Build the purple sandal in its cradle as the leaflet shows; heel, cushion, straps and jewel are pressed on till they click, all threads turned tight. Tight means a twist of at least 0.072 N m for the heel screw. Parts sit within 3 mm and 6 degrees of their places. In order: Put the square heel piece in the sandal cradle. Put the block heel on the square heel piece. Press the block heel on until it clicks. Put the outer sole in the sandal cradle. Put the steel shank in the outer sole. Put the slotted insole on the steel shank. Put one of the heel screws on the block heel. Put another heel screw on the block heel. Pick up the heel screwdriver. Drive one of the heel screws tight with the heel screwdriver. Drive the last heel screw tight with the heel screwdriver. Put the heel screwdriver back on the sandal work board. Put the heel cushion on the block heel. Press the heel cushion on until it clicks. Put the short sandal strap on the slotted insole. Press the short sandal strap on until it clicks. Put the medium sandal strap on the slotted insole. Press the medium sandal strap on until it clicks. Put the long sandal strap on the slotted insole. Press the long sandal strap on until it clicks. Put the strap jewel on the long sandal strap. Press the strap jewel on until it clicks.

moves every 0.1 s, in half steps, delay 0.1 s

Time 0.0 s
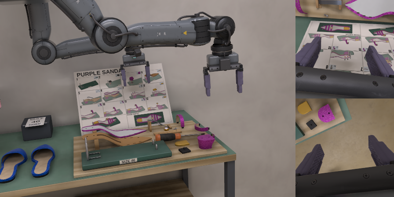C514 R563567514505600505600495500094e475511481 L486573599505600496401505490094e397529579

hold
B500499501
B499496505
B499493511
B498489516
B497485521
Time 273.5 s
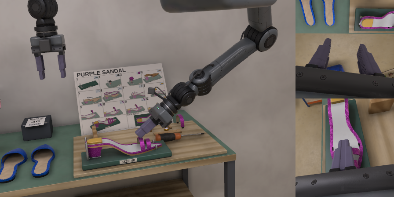C514 R487602520421559481477500597000e606525554 L425543505500600501600500505056e420445437

hold
hold
R513528494
R508516495
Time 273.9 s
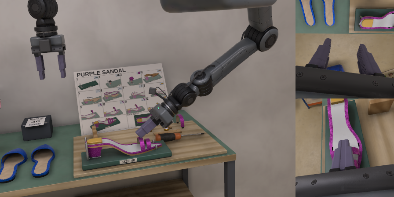C514 R488602521421558481477499597000e606525553 L425543505500600501600500505056e420445437

R504504495
R499496498
R497494499
hold
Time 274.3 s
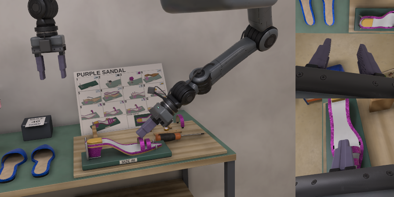C514 R488602520423561482477500597000e606524554 L425543505500600501600500505056e420445436

R500504500
R500510500
hold
hold
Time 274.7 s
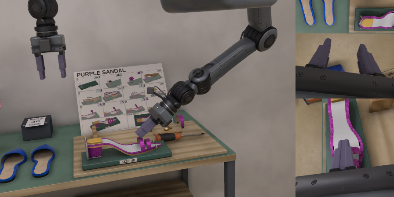C514 R488602520423561482477500597000e606525554 L425543505500600501600500505056e420445436

hold
R502490499499500498540
R503476501499500498540
R508470505500500500540
R515474505502500499540
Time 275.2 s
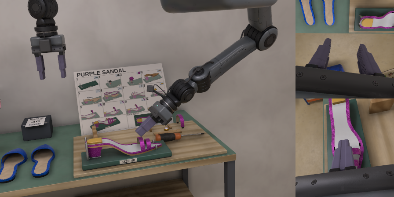C514 R488600520423562481477501597000e606523555 L425543505500600501600500505056e420445436

R518478503500500500540
R519480504500500500535
R519480504
R519480504
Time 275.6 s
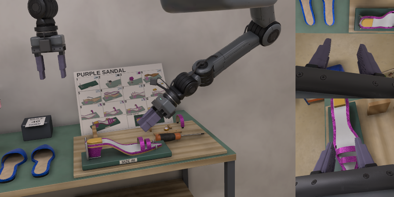C514 R492594521424562482477500597049e610520557 L425543505500600501600500505056e420445436

R517480504
R517482504
hold
R503498501
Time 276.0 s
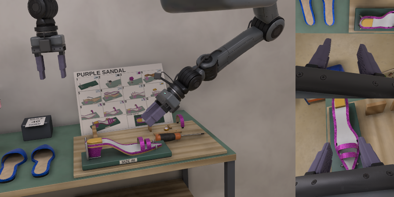C514 R496590522424562482477500597055e614516559 L425543505500600501600500505056e420445436

hold
hold
R514498526501500497538
R530498555502500492500
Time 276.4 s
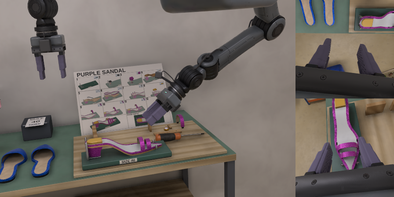C514 R496589522424562482477500597055e615516560 L425543505500600501600500505056e420445436

R541500576502500489500
R545506583504500488500
R547512586503500486500
R546516584503500486500
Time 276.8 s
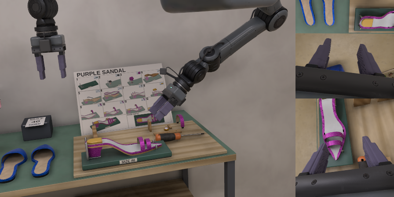C514 R504590537429568483477500597078e619506565 L425543505500600501600500505056e420445436

R545516585503500486500
R546518584503500486500
R547522586503500486500
R546526584503500486500
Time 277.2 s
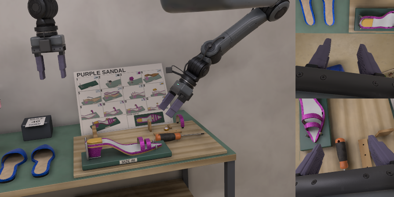C514 R515593556436575485477500597093e622498569 L425543505500600501600500505056e420445436

R544526584503502486500
R545528583503502486500
R547532582504500488500
R545534578504500488500
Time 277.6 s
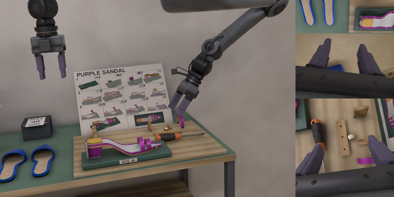C514 R525599575444582487478500598093e621494571 L425543505500600501600500505056e420445436

R535532563502500489500
R524526546502500492500
R512514523
R504504507
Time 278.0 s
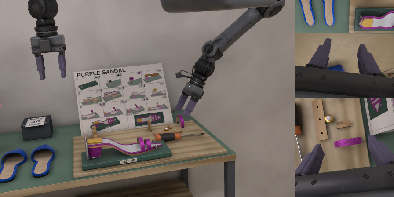C514 R533606589451586488478500597093e618496572 L425543505500600501600500505056e420445437

hold
hold
R489516498502500499492
R478532495
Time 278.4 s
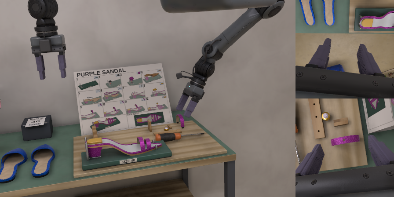C514 R534607590451587489478500597093e618496572 L425543505500600501600500505056e420445437

R470536490
R474534493
R483528496
R492520498
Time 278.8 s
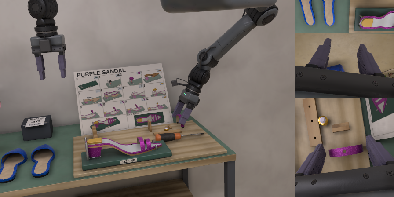C514 R528615588451587489477500597085e612502571 L425543505500600501600500505056e420445437

R497510499
hold
hold
R500500500500500500497
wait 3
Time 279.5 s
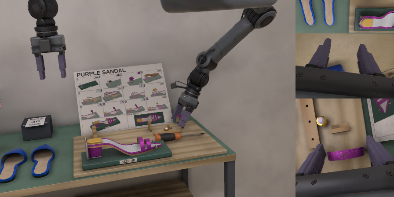C514 R528617588451587489478500597085e610505571 L425543505500600501600500505056e420445437

hold
R500500500500500500497
hold
R500500500500500500497
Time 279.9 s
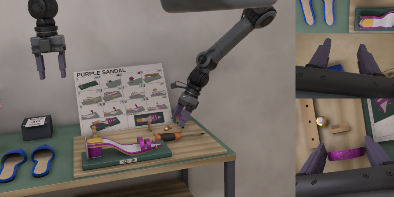C514 R527617588451587489478500597079e610505571 L425543505500600501600500505056e420445436

hold
R500500500500500500497
hold
R500500500500500500497
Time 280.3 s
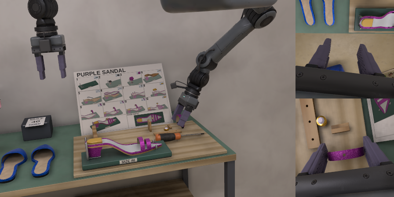C514 R527617588451587489478500597074e610505571 L425543505500600501600500505056e420445436

hold
R500500500500500500497
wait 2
R496466493
R490434485
R481424470
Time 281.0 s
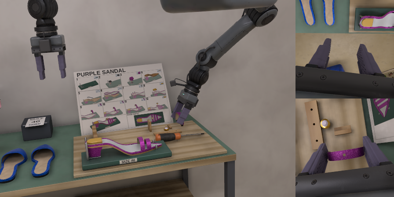C514 R527611587451587489478500597073e612503571 L425543505500600501600500505056e420445437

R466426446
R457436428
R454446423
R450460418
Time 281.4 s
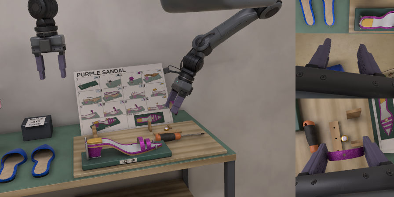C514 R519596575451587489478499597073e616496573 L425543505500600501600500505056e420445436

R445468414
R446478411
R446486411
R445494409
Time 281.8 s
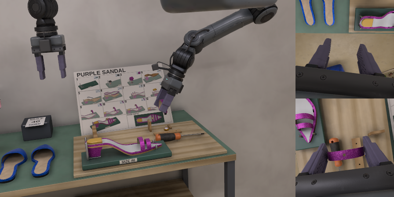C514 R507590555452587489478500597073e612501573 L425543505500600501600500505056e420445437

R445504409
R446514411
R447524413
R450538418
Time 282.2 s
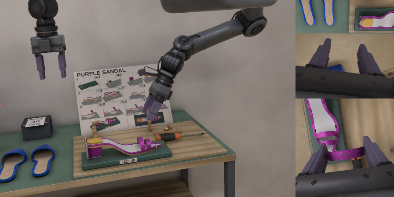C514 R495591535451587489478500597073e601512569 L425543505500600501600500505056e420445437

R456550426
R466550443
R477544460500502500500
R489526479
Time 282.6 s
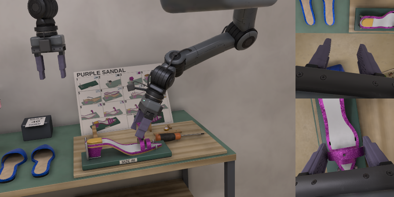C514 R486602521452587489478500597073e590523561 L425543505500600501600500505056e420445437

hold
hold
R501500502
R497502499
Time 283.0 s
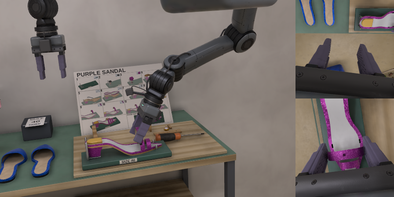C514 R485604519451587490478500598073e588525558 L425543505500600501600500505056e420445437

R485510498500498500500
R473516496501498502500
R476520496
R489520498
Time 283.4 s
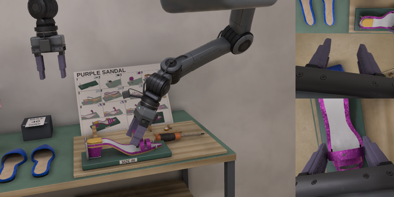C514 R481607518451587489477499597073e585526557 L425543505500600501600500505056e420445437

R498512501
R500504500
hold
hold
R500502500498500501500
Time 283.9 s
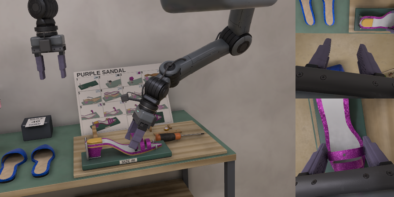C514 R480609518451587490477499597073e583527556 L425543505500600501600500505056e420445437

R500504500
R500506500498500501500
R499508498
R500506500
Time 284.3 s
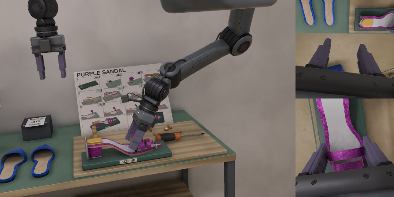C514 R480610518450586488477500597073e583527556 L425543505500600501600500505056e420445437

hold
hold
R500502500
R500504500500500500513
hold
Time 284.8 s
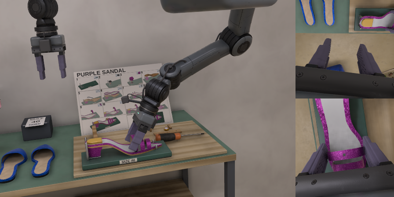C514 R480611518450586488477500597073e583527556 L425543505500600501600500505056e420445436

hold
hold
hold
hold
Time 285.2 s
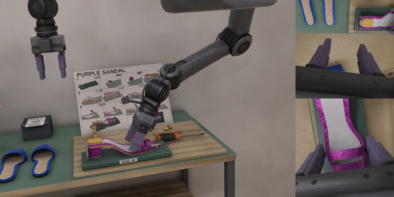C514 R480611518450586488477500597086e583527556 L425543505500600501600500505056e420445437

R500496500
R500474500
R500450500
R499444503
R499454503
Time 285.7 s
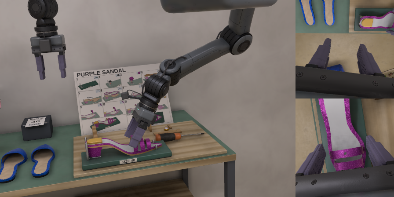C514 R480605518450586488477500597086e584526557 L425543505500600501600500505056e420445436

R500474500
hold
hold
R500500500
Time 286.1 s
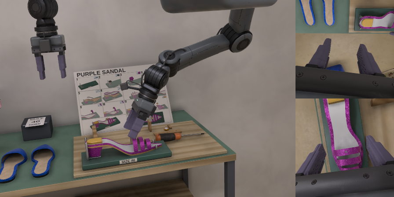C514 R480599518450586488478500597086e585525559 L425543505500600501600500505056e420445436

R500498500501500502460
R500498500500500504460
R502500499499500506460
R503500501497500507460
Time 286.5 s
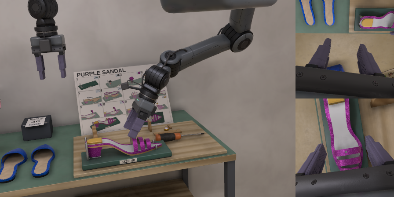C514 R480599518448585489478500597076e585524559 L425543505500600501600500505056e420445436

R501498502498500508460
R503498501498500508460
R502500499498500508460
R502500499498500508466
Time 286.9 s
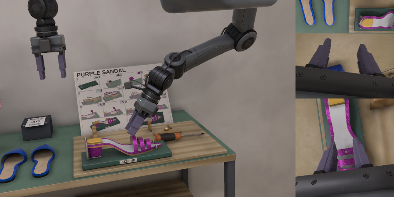C514 R481598519444582487478500597027e589524560 L425543505500600501600500505056e420445436

R503498501498500508500
R501498502498500508500
R501502502497500507500
R500506500499500506500
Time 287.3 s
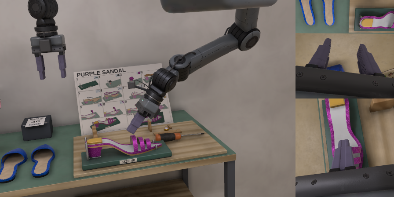C514 R481598519439578486478500597000e592524559 L425543505500600501600500505056e420445436

R502510499
R502512499
R502512499
R502508499
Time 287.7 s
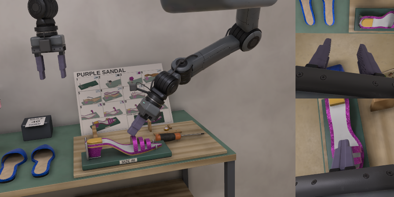C514 R481600519437577486478500597000e593524559 L425543505500600501600500505056e420445436

hold
hold
R504512500
R507518500
R510522501
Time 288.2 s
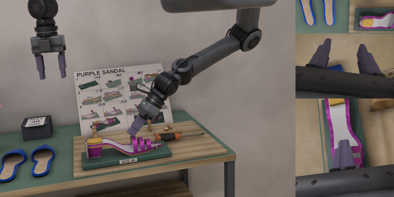C514 R481600519437576486478500597000e593524559 L425543505500600501600500505056e420445437

R512526500
R513532499
R516538499
hold
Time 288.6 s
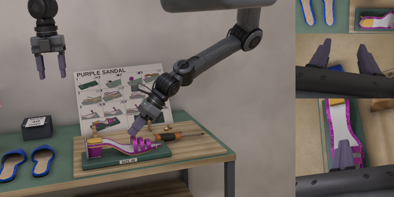C514 R481600519435575485478500597000e594524558 L425543505500600501600500505056e420445437

R516536499
R512526500
R507514500
R504504500
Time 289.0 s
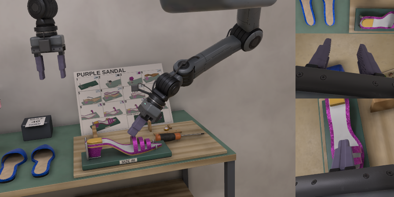C514 R482600519435575485478500597000e594524558 L425543505500600501600500505056e420445437

R502494499
R500494500
hold
R498504501
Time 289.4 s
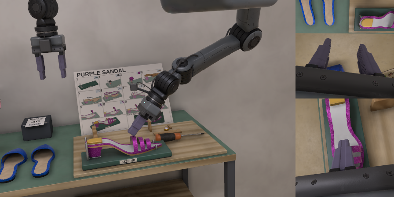C514 R482600519437577486478500597000e593524559 L425543505500600501600500505056e420445436

R500510500
hold
hold
R502490499500500500540
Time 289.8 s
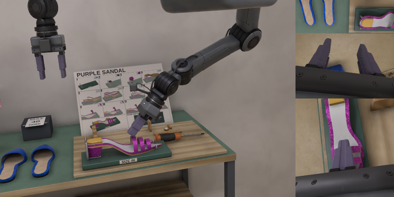C514 R482600519437577486478500597000e593524559 L425543505500600501600500505056e420445436

R503474501500500500540
R507470503500500500540
R514474503500500500540
R519478504500500500540
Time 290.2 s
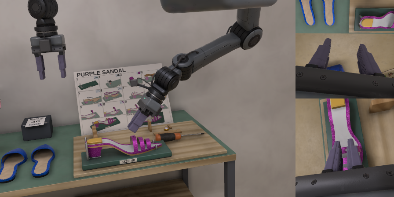C514 R483596519437577486478500597022e594523560 L425543505500600501600500505056e420445436

R519480504500500500527
R518480505
R518480505
R518480505
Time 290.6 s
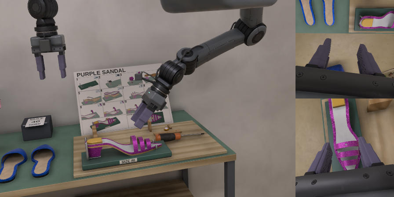C514 R487591520437577486478499597056e598519562 L425543505500600501600500505056e420445436

R515482502
R510490501
hold
hold
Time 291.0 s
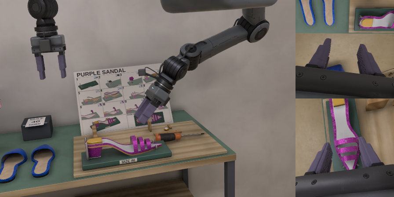C514 R490588521437577486478500597056e602517564 L425543505500600501600500505056e420445436

R506506513498510497500
R513512527498524494500
R523520547499542491500
R530526562498556489500
